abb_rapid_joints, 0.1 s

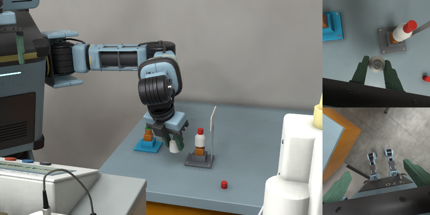R joints 138 8 -61 104 -58 113 -71, 299 0 336, 0 0 -100, 0 -100 0, 110. L joints 119 55 -96 97 79 -110 152, 491 412 78, -16 41 -90, 93 38 1, 31. Torso joints 417. Base. Camera 1337 -179 561, -79 51 -34, 54 84 -1
T_ROB_R: MoveAbsJ [137.8,7.6,-60.8,104.0,-58.4,113.0,-71.3], vmax, fine, tool0;
T_ROB_R: g_MoveTo 110.0;
T_ROB_L: MoveAbsJ [119.0,55.0,-95.6,96.8,79.3,-110.4,152.2], vmax, fine, tool0;
T_ROB_L: g_MoveTo 31.1;
Set_torso [417.4];
Set_base [0.0,0.0,0.0];

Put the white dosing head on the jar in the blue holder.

T_ROB_R: MoveAbsJ [138.6,7.3,-60.4,103.4,-58.0,113.4,-71.2], vmax, fine, tool0;
T_ROB_L: MoveAbsJ [128.2,61.3,-102.7,111.2,84.4,-109.7,154.9], vmax, fine, tool0;
T_ROB_L: g_MoveTo 25.4;
Set_torso [413.2];
